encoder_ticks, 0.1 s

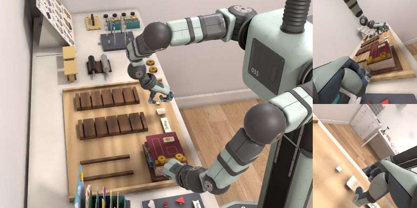R joints 95 0 -50 101 -53 -35 -173, 271 -391 61, 0 0 -100, -97 25 0, 27, tips 13 12 91, 13 66 92, 5 37 62, -8 34 55. L joints 103 13 15 96 -37 -13 -70, 426 14 100, -21 -32 -92, -30 92 -25, 0, tips 18 -37 68, 14 -40 105, 5 -36 63, -8 -34 56. Torso joints 815. Base. Camera 905 812 1087, -36 -71 -60, -89 45 1
3134,2052,1483,3194,1440,1652,80,27,13,12,91,13,66,92,5,37,62,-8,34,55,3220,2201,2218,3140,1629,1904,1253,0,18,-37,68,14,-40,105,5,-36,63,-8,-34,56,815,0,0,2048

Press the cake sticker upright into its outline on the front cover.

3120,2063,1496,3175,1444,1655,93,27,13,12,92,13,67,91,5,37,62,-8,34,55,3219,2200,2219,3139,1629,1904,1254,0,19,-37,68,14,-41,105,5,-36,63,-8,-34,56,815,0,0,2048
